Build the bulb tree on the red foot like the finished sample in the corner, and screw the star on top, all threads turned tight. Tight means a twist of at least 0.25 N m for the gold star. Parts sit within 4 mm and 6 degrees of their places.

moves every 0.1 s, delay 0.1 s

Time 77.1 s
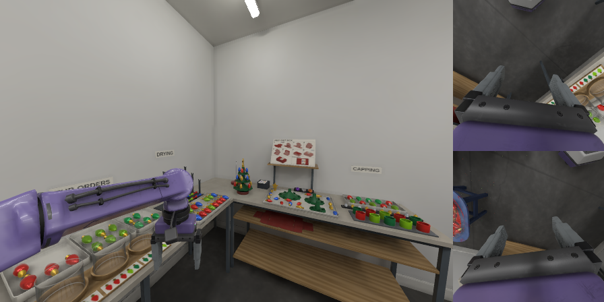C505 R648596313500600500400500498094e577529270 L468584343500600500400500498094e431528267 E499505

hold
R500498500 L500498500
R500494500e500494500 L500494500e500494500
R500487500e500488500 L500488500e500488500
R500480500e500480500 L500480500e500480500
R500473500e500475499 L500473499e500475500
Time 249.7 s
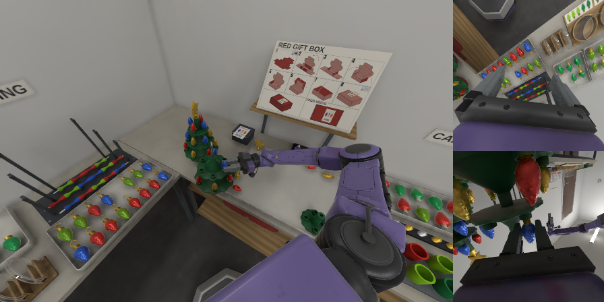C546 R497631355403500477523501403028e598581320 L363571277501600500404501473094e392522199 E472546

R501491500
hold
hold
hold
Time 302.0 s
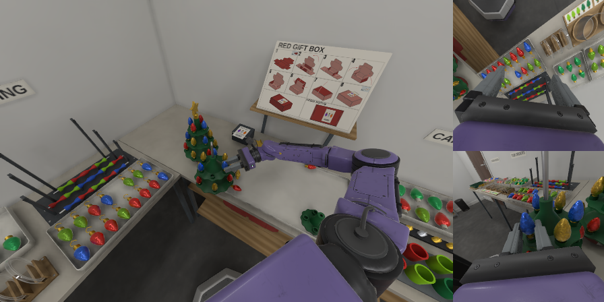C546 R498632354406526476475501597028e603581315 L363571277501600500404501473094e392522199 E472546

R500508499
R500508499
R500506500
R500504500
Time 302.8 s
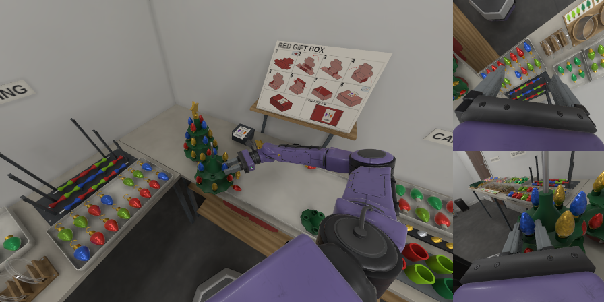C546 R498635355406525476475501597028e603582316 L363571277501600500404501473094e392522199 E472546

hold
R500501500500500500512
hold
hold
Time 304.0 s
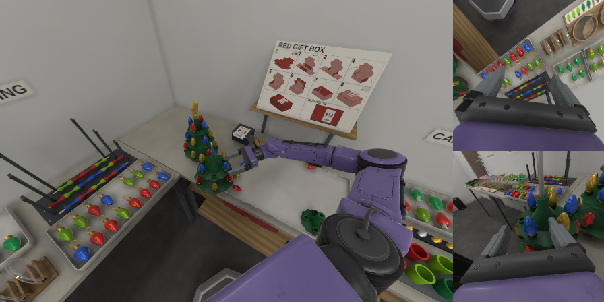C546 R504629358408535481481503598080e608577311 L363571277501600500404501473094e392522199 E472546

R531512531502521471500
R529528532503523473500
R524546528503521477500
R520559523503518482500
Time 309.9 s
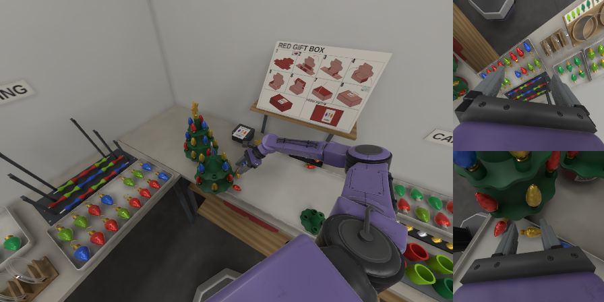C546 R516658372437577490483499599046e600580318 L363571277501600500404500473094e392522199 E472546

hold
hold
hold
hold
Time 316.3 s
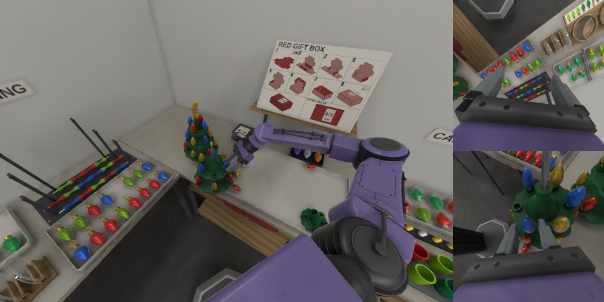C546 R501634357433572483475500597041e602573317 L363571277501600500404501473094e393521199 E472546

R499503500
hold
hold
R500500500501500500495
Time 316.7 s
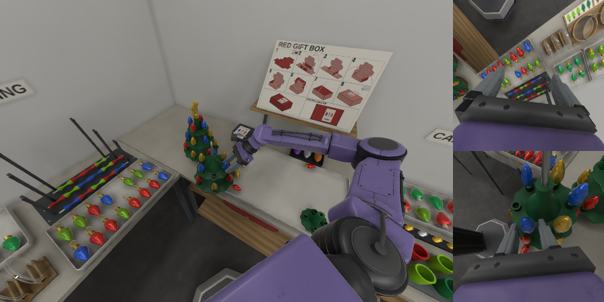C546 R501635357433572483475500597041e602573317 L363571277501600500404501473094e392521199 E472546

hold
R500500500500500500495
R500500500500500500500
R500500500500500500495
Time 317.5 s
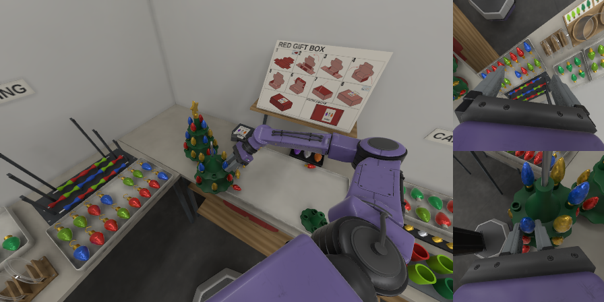C546 R501635357433572483475500597028e602573317 L363571277501600500404501473094e392521199 E472546

R501500503
R503500506
R504499513
R504499518
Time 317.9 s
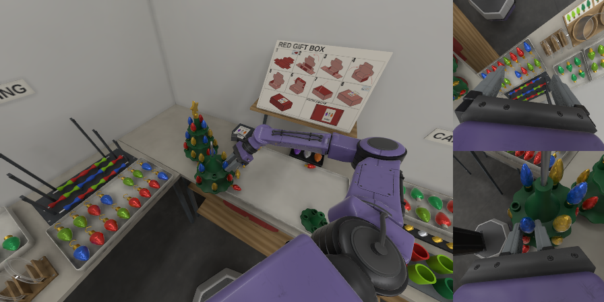C546 R501635358433572483475500597028e601573317 L363571277501600500404501473094e393522199 E472546

R502500523
R500500524
R498500521
R498500517
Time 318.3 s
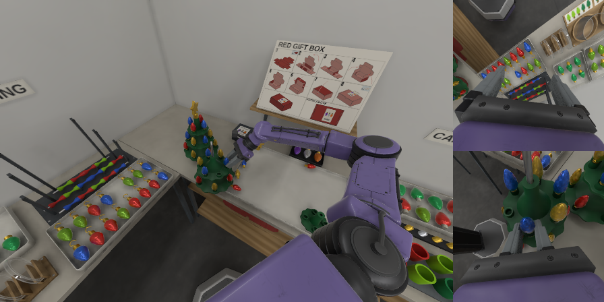C546 R502635363433572483475500597028e599573319 L363571277500600500404500473094e392521199 E472546

hold
hold
hold
hold
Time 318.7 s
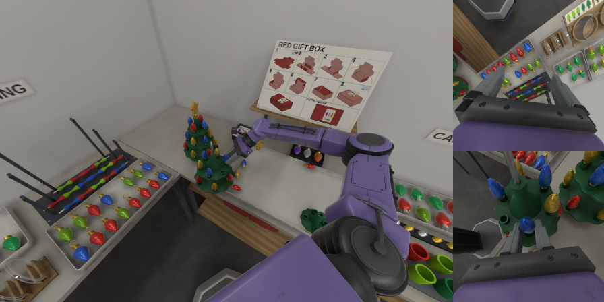C546 R501635368433572483475500597028e597573321 L363571277501600500404501473094e393521199 E472546

R500500500500500500512
hold
hold
hold
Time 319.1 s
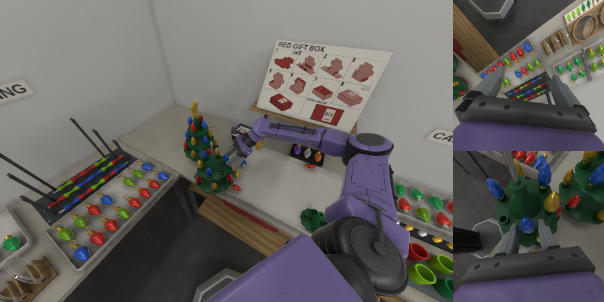C546 R501635368433572483475500597040e597573321 L363571277501600500404501473094e393521199 E472546

R501498500
R504492501501500500500e504502497 Le500499500
R511484501503498499500
R529479500508494495500
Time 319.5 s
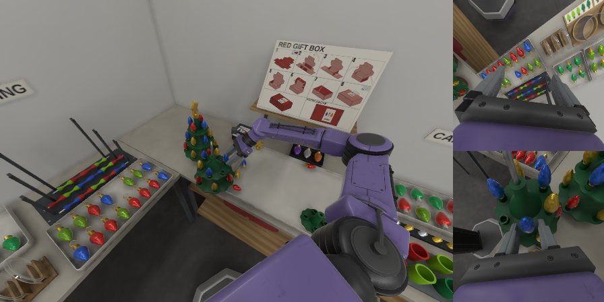C546 R502634368433572483475499597040e598573320 L363571277501600500404501473094e393521199 E472546

R549477499514489490500
R565480498520485486500
R575485497523481483500
R579491497524478481500
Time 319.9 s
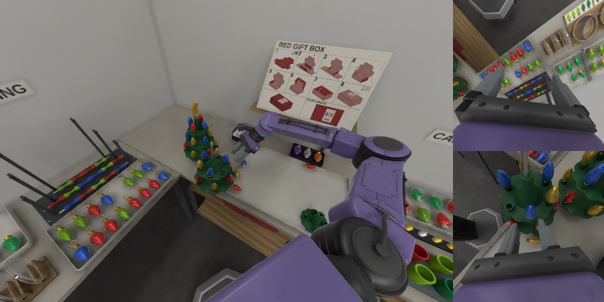C546 R516628368442580488465488593040e606571313 L363571277501600500404501473094e393521199 E472546

R581495497523477480500
R582498497522476478500
R582501496520475477500
R582503496519474476500e522507464
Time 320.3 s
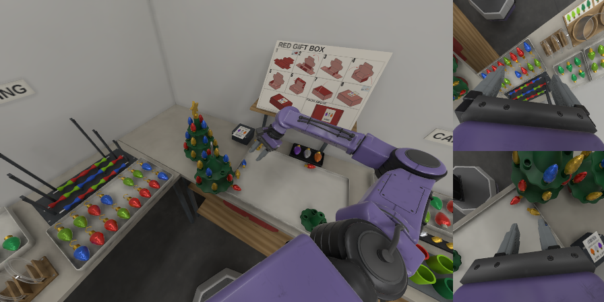C546 R540626367461592498441477577040e615573301 L363571277501600500404501473094e392522199 E472546

R582506496517473476500e519505465
R582509496515473475500
R581513496514473475500
R574519496511475476500
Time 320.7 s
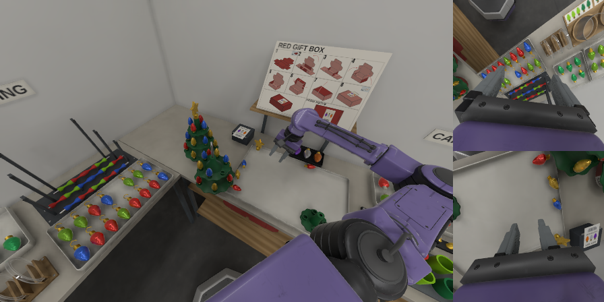C546 R564629365484598508417482553040e620576290 L363571277501600500404501473094e392522199 E472546

R564524496509479479500
R546528497506485484500
R528528498503491490500
R514522499502495494500
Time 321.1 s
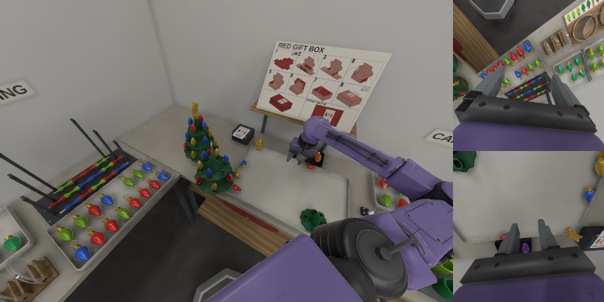C546 R583636364502599516406497533040e623577282 L363571277501600500404501473094e392522199 E472546

R506515500
hold
hold
hold
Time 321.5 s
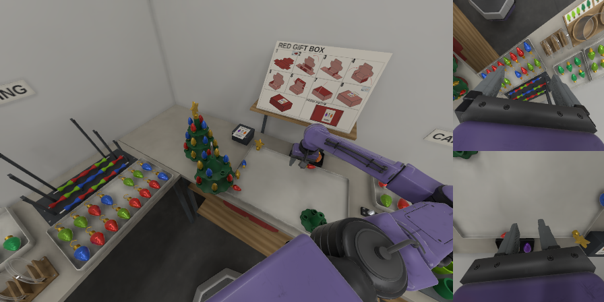C546 R585640364505598517405500530040e623577282 L363571277501600500404501473094e392522199 E472546

hold
R500495500500498500500
R500489500499494499500
R500486500499485498500
R500487499498477496500
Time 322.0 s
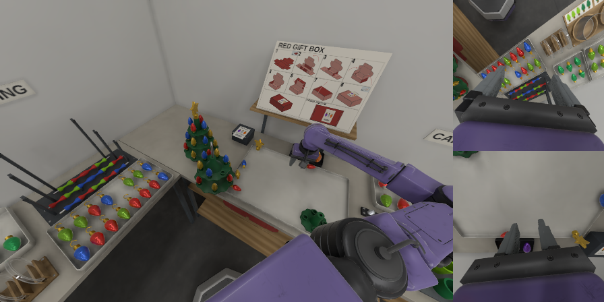C546 R585639364505598517404500527040e623577282 L363571277501600500404501473094e392522199 E472546

R500490500498469495500
R500493500498465494500
R500496500498463494500
R500499500498463493500
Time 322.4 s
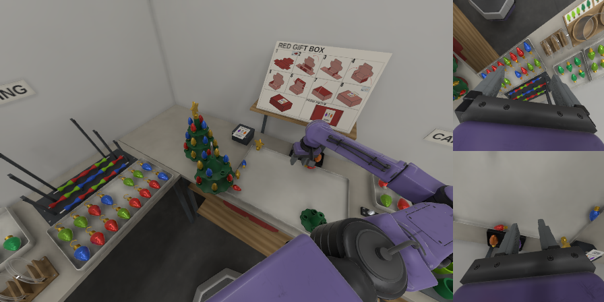C546 R585636364505599516400506496040e623578282 L363571277501600500404501473094e392522199 E472546

R500501499498463493500
R500503499498463493500
R500505500499465494500
R500507500499469495500
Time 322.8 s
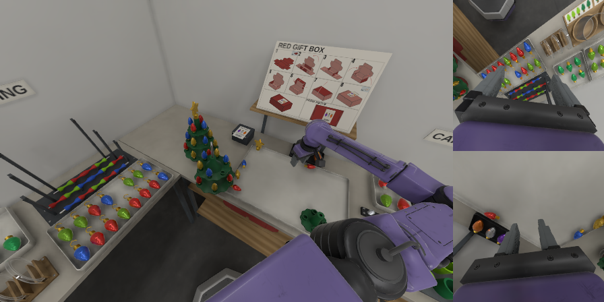C546 R585636364506599516410512458040e623578282 L363571277501600500404501473094e392522199 E472546

R500510500499475496500
R500512500499482497500
R500511500
R500508500
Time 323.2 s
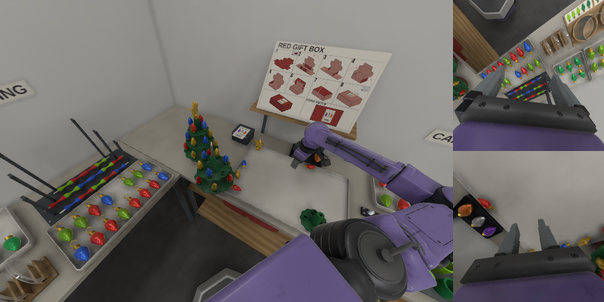C546 R585638364505599516423515437040e623579282 L363571277501600500404501473094e392522199 E472546

hold
hold
hold
hold
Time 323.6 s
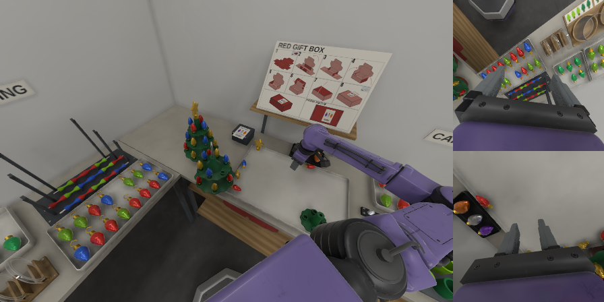C546 R585640364505599516426515434040e623579282 L363571277501600500404501473094e392522199 E472546

R497496500499496500495
R493492500499491500500
R486489500498482500495
R478489500498472501500
R472492501497464501495
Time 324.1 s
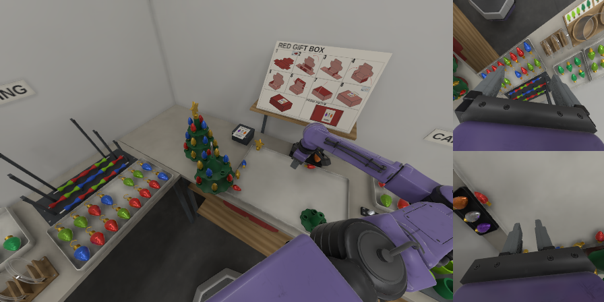C546 R583638364504599516434514427029e623578283 L363571277501600500404500473094e392522199 E472546

R468495501497460501500
R466497501498458501500
R465499501499457502500
R465500501499456502500
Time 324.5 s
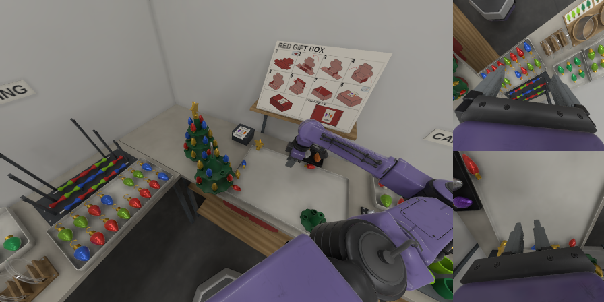C546 R574637364497599513469511406024e621578288 L363571277501600500404500473094e392522199 E472546

R465501501500456503500
R465502500501456503497
R465502500502456504500
R465503500503457504500
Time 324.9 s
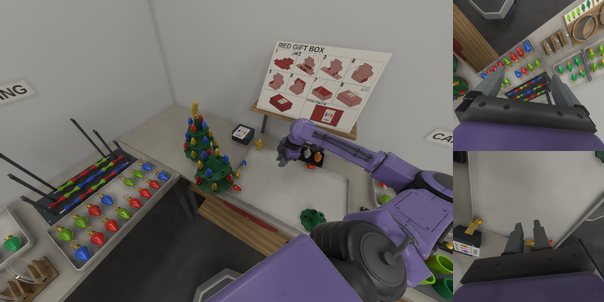C546 R563637365489599509514511402021e619576294 L363571277501600500404500473094e392522199 E472546

R465504501504457504500
R464505501505457505500
R463507501506457505500
R463508501506457506500
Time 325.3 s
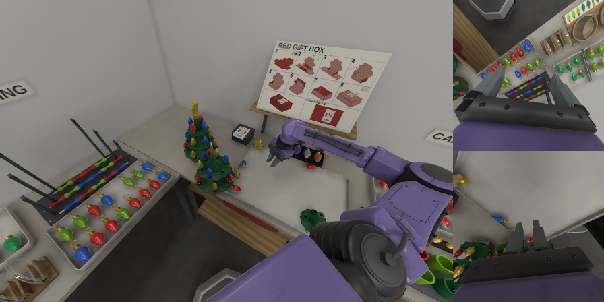C546 R552638365481598506556515418021e616575299 L363571277500600500404500473094e392522199 E472546

R463510500507457506500
R462512501508457506500
R461515500509458507500
R459520500510458507500
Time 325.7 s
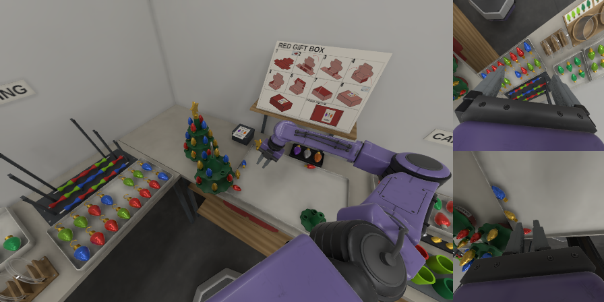C546 R540642365473596502585524452021e612573306 L363571277500600500404500473094e392522199 E472546

R458526500510460507500
R459534500509466506500
R463540500508473505500
R471540500505483504500
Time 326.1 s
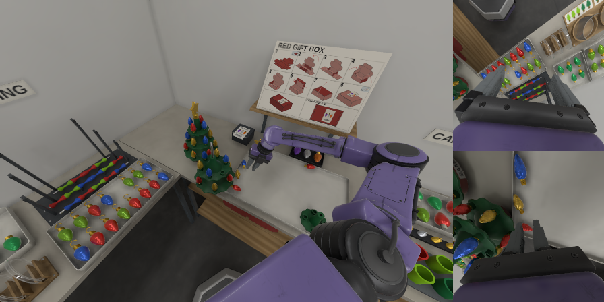C546 R528650366467594499594533492021e605572314 L363571277500600500404500473094e392522199 E472546

R480535499
R488524499502496501500
R494514499
R497507500
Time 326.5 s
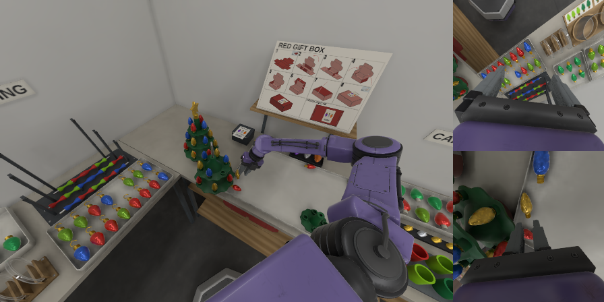C546 R522659365465594498593535504021e600572318 L363571277501600500404500473094e392522199 E472546

hold
hold
hold
hold
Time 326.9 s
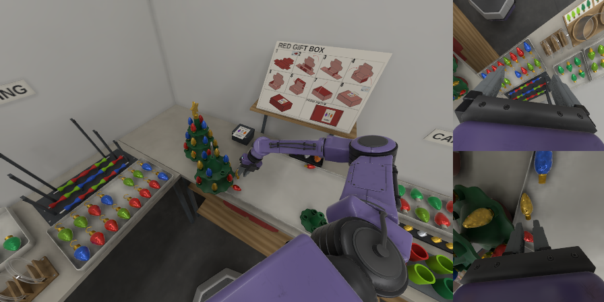C546 R521661365465594498593535505021e599573319 L363571277501600500404501473094e392522199 E472546

R498506500500501501500
R496513500
R494519500
R492521500e490508507
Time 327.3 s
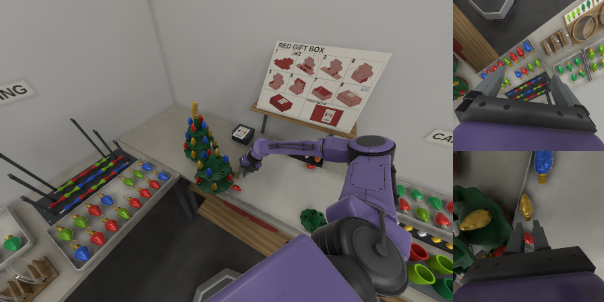C546 R520663366464593499593536504021e599573320 L363571277501600500404501473094e392522199 E472546

R493520500
R493517500
R495513499
R496509500
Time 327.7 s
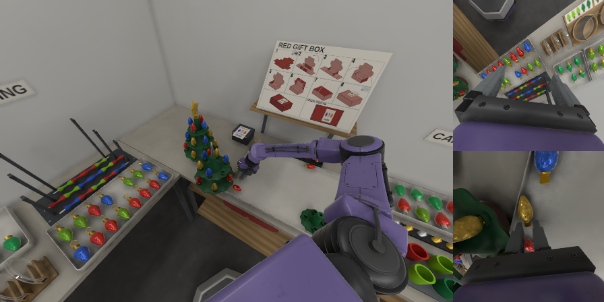C546 R518669365464593499593536504021e596575322 L363571277501600500404501473094e392522199 E472546

hold
hold
hold
R500500500500501500495
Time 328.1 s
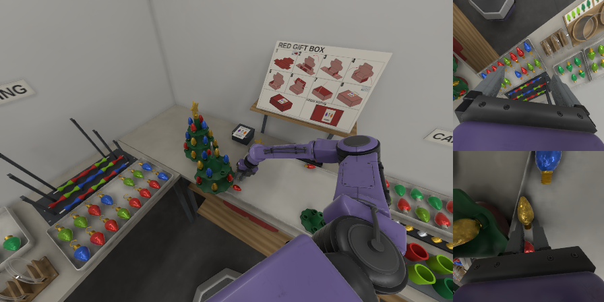C546 R517671365464593499593536504021e594576323 L363571277501600500404501473094e392522199 E472546

hold
R500500500500500500495
hold
R500500500500500500496
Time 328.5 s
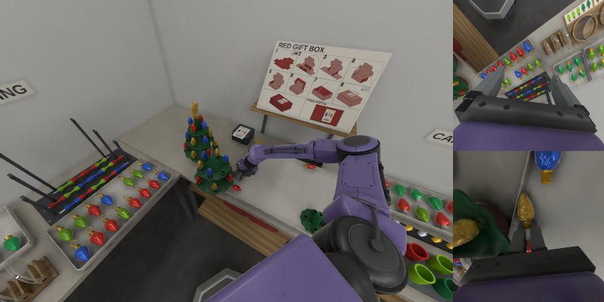C546 R517671365464593499593536503014e594576323 L363571277501600500404500473094e392522199 E472546

hold
R500500500500500500496
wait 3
R501499500
R502499500
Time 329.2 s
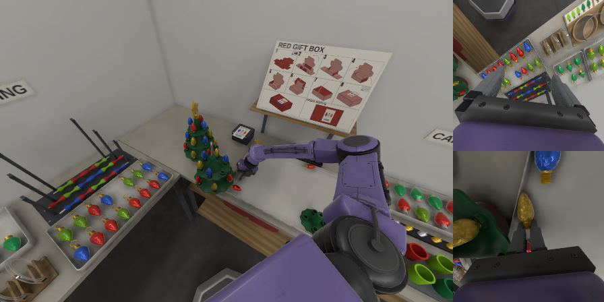C546 R517671365464593499593536503013e594576323 L363571277501600500404501473094e392522199 E472546

R504498499500501499500
R506497498499504497500
R509496498498509494500
R512496497498514491500
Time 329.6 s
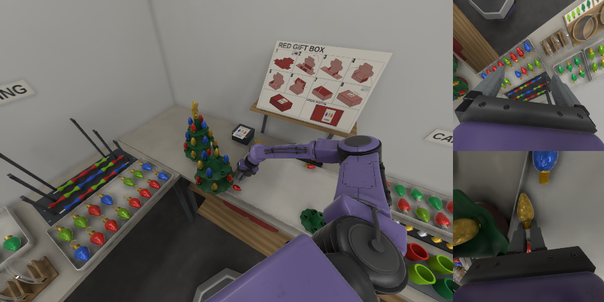C546 R518670365465594499594535501013e595575322 L363571277501600500404501473094e392522199 E472546

R514497497497518489500
R515497496497520487500
R517499496496522486500
R517500495496522485500
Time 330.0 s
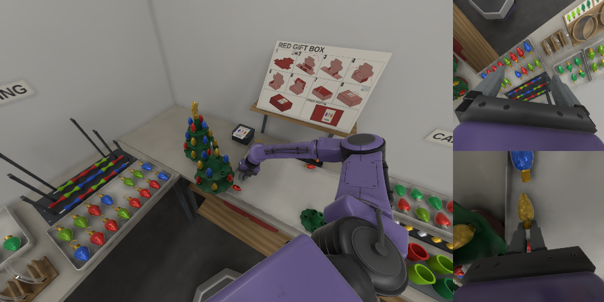C546 R523669364476597502596524483013e595573322 L363571277501600500404501473094e392522199 E472546

R517501496497522486500
R516502496497520487500
R514503497497518488500e493499505
R511502497497515490500e492499505
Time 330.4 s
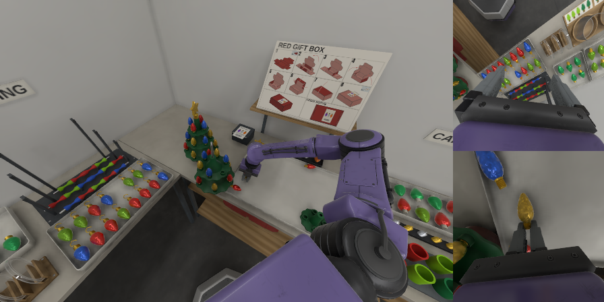C546 R528670363491600502592509461013e593571324 L363571277501600500404501473094e392522199 E472546

R509502497498512492500
R506501498499508495522
R504501499499505497500
hold
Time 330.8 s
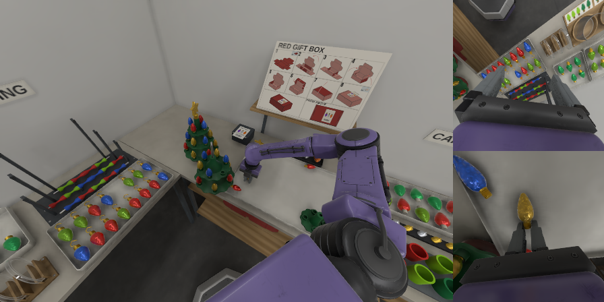C546 R530670362499600500587501450035e592571325 L363571277501600500404500473094e392522199 E472546

hold
hold
R501503502
R503506504
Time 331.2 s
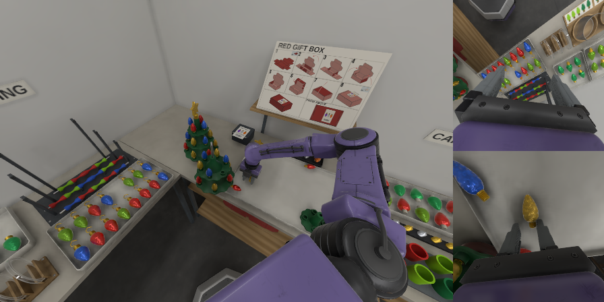C546 R531671362500600500586500449035e591571325 L363571277501600500404501473094e392522199 E472546

R505507507
R506505510
R507502511
R507500512
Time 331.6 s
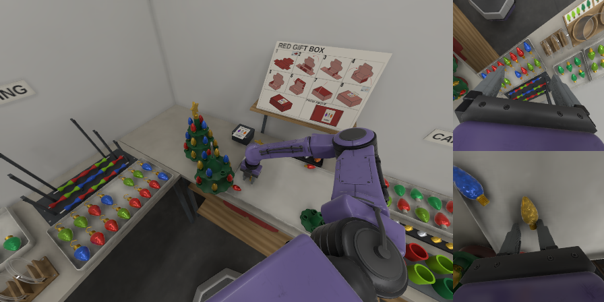C546 R532672364500600500586500449035e591571325 L363571277501600500404501473094e392522199 E472546

R506500511
R505500509
R503500506
hold
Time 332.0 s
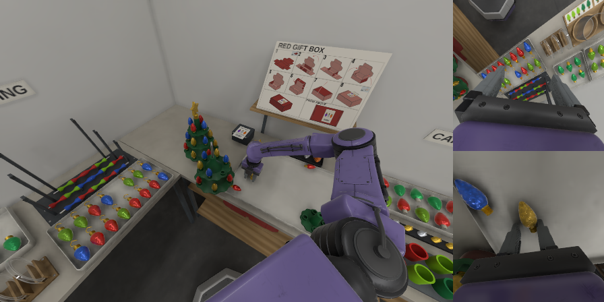C546 R534672367500600500586500449035e590572325 L363571277501600500404501473094e392522199 E472546

hold
hold
hold
R501500499499496501511
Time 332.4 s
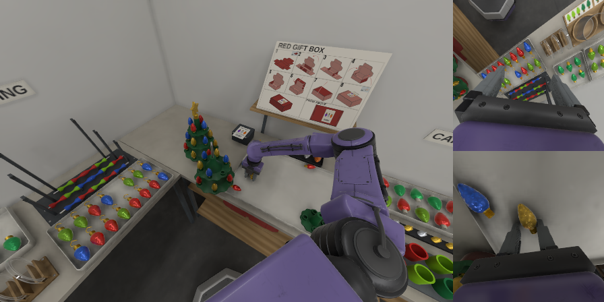C546 R534672368500600500586500449035e590572325 L363571277501600500404501473094e392522199 E472546

R502500498497493501500
R504499500495487502500
R505499503493484503500
R506499507493483504500
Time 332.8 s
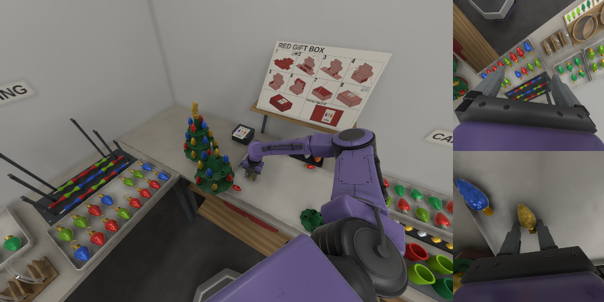C546 R535672368498600496591500458046e590572325 L363571277501600500404501473094e392522199 E472546

R507499509493484503500
R506499509495489502500
R505499508497493501495
hold
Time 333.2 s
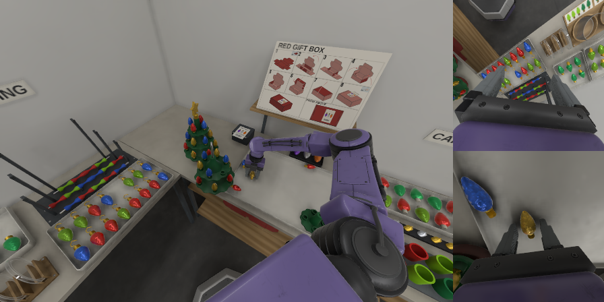C546 R537672371497599489596500471041e589573326 L363571277501600500404500473094e392522199 E472546

R502500502500499500495
hold
R500500500500501500495
hold
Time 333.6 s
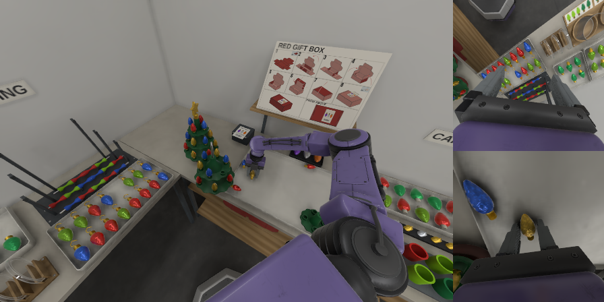C546 R537672371497599489596500472031e589573326 L363571277501600500404501473094e392522199 E472546

R500500500500500500495
hold
R500500500500500500495
hold
R500499500
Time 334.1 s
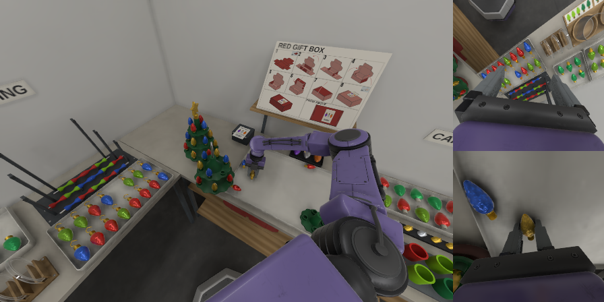C546 R537672371497599489596500471028e589573326 L363571277501600500404501473094e392522199 E472546

R500492500
R500480500
R499460499498503501500e513490492
R497443498496507503500e516487490
R493435496490514505500e514485490
